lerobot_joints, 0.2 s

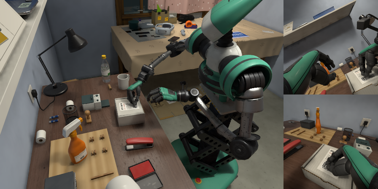R joints 37 60 -50 119 49 -35 53, 488 -97 92, 2 54 -84, 98 17 13, 0, tips 15 41 124, 24 50 125, 6 50 125, -10 41 60, -22 41 55. L joints 5 27 -55 138 -61 -61 70, 413 10 187, 76 -17 -62, -64 -4 -77, 13, tips 15 -32 124, 24 -60 125, 6 -61 125, -10 -40 66, -21 -39 60. Torso joints 212. Base. Camera 596 825 821, -13 -80 -58, -99 16 0
{"right_j1.pos": 37.2, "right_j2.pos": 60.0, "right_j3.pos": -49.6, "right_j4.pos": 118.8, "right_j5.pos": 48.7, "right_j6.pos": -34.9, "right_j7.pos": 52.9, "right_grip.pos": 0, "right_thumb_x.pos": 15.1, "right_thumb_y.pos": 41.5, "right_thumb_z.pos": 124.2, "right_index_x.pos": 23.6, "right_index_y.pos": 50.4, "right_index_z.pos": 125.3, "right_middle_x.pos": 6.0, "right_middle_y.pos": 50.1, "right_middle_z.pos": 125.1, "right_ring_x.pos": -9.7, "right_ring_y.pos": 41.4, "right_ring_z.pos": 60.5, "right_little_x.pos": -21.5, "right_little_y.pos": 40.6, "right_little_z.pos": 55.0, "left_j1.pos": 5.0, "left_j2.pos": 26.9, "left_j3.pos": -54.9, "left_j4.pos": 138.2, "left_j5.pos": -61.4, "left_j6.pos": -60.7, "left_j7.pos": 70.4, "left_grip.pos": 14, "left_thumb_x.pos": 15.2, "left_thumb_y.pos": -32.3, "left_thumb_z.pos": 124.0, "left_index_x.pos": 24.1, "left_index_y.pos": -60.4, "left_index_z.pos": 125.1, "left_middle_x.pos": 6.4, "left_middle_y.pos": -60.8, "left_middle_z.pos": 125.4, "left_ring_x.pos": -9.7, "left_ring_y.pos": -40.3, "left_ring_z.pos": 65.9, "left_little_x.pos": -21.0, "left_little_y.pos": -38.6, "left_little_z.pos": 59.7, "t1.pos": 211.9, "forward.pos": 0.0, "left.pos": 0.0, "turn_left.pos": 0.0}

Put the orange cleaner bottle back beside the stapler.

{"right_j1.pos": 34.4, "right_j2.pos": 62.4, "right_j3.pos": -48.6, "right_j4.pos": 122.3, "right_j5.pos": 46.4, "right_j6.pos": -34.3, "right_j7.pos": 55.6, "right_grip.pos": 0, "right_thumb_x.pos": 15.3, "right_thumb_y.pos": 44.4, "right_thumb_z.pos": 123.5, "right_index_x.pos": 23.6, "right_index_y.pos": 48.6, "right_index_z.pos": 125.0, "right_middle_x.pos": 6.6, "right_middle_y.pos": 48.4, "right_middle_z.pos": 124.4, "right_ring_x.pos": -9.8, "right_ring_y.pos": 41.4, "right_ring_z.pos": 60.2, "right_little_x.pos": -21.0, "right_little_y.pos": 40.1, "right_little_z.pos": 54.3, "left_j1.pos": 5.0, "left_j2.pos": 26.9, "left_j3.pos": -54.9, "left_j4.pos": 138.2, "left_j5.pos": -61.4, "left_j6.pos": -60.7, "left_j7.pos": 70.4, "left_grip.pos": 14, "left_thumb_x.pos": 14.9, "left_thumb_y.pos": -32.1, "left_thumb_z.pos": 124.0, "left_index_x.pos": 24.1, "left_index_y.pos": -60.5, "left_index_z.pos": 125.1, "left_middle_x.pos": 6.3, "left_middle_y.pos": -60.9, "left_middle_z.pos": 125.4, "left_ring_x.pos": -9.7, "left_ring_y.pos": -40.3, "left_ring_z.pos": 65.9, "left_little_x.pos": -20.8, "left_little_y.pos": -38.6, "left_little_z.pos": 59.8, "t1.pos": 211.9, "forward.pos": 0.0, "left.pos": 0.0, "turn_left.pos": 0.0}
